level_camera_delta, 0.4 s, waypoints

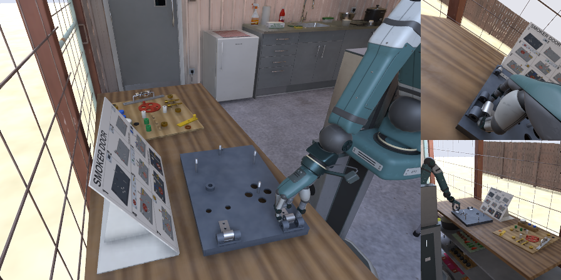R 220 536 472, 3 98 -17, -97 -1 -23, 23, tips 15 21 124, 15 73 126, 6 45 71. Base. Camera 581, 1 53 85, 100 -1 0

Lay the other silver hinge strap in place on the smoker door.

R500500502500501500498t500501500i500499500m500499503 B500500500
